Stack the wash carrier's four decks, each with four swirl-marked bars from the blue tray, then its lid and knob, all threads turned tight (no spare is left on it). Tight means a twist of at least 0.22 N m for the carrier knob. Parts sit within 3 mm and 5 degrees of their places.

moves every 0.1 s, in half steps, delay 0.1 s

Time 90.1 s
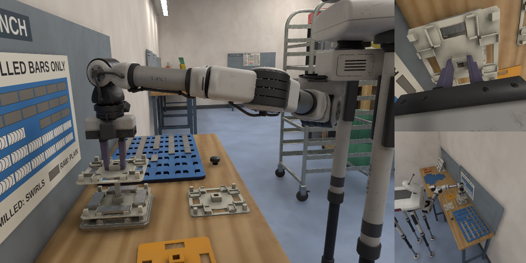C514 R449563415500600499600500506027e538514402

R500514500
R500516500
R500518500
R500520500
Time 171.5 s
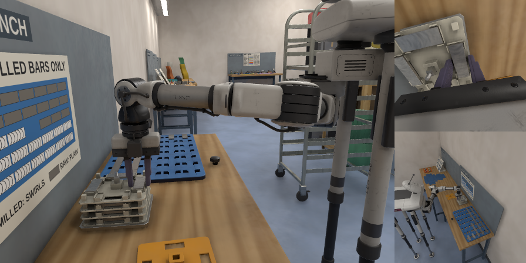C514 R463574416500600499600500508032e550520392

R503472529
R506484556
R509492585
R512496602
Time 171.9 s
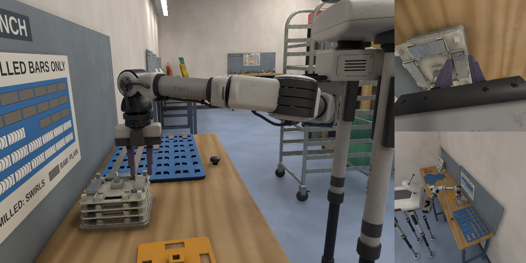C514 R464569424500600499600500508032e549518393

R514500610e470502519
R512502612e465502524
R512504612
R512506610
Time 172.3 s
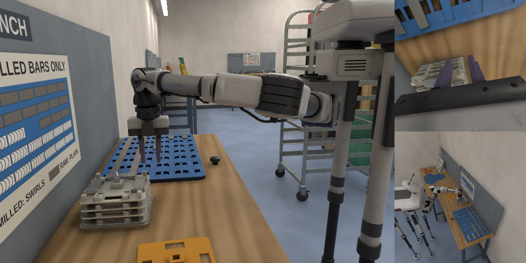C514 R466569447500600498600500508032e543517397

R512506610
R512506612
R512506612
R512506612
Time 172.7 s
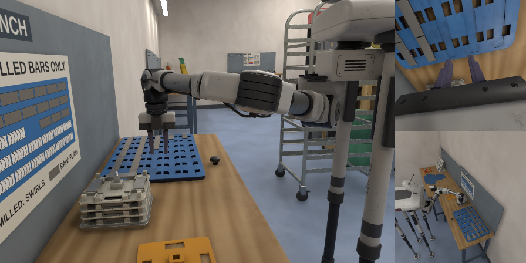C514 R469571470500600498600500508032e534515405

R512508610
R512508610
R512508610
R512508612
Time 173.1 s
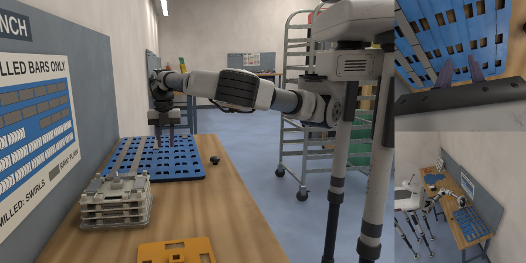C514 R472572493500600498600500508032e524515418

R512508612
R512510612
R512510610502498500500
R512510610
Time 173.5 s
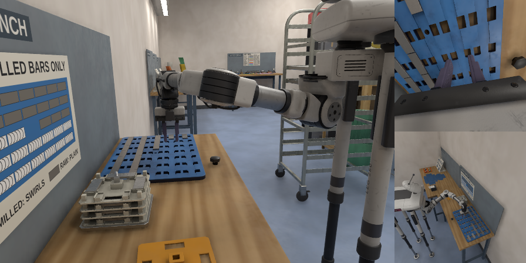C514 R475574517500600498600500508032e515515434

R512510610
R514512612
R514512610
R512512610
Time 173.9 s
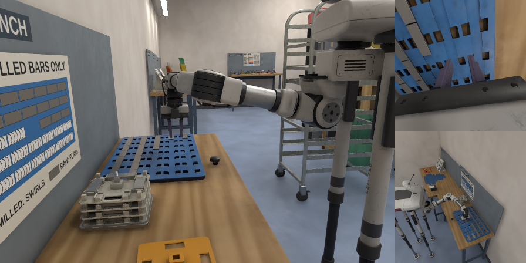C514 R477577540500600499600500509032e509516453

R512512610500500500500
R512514610
R512516610
R513518608
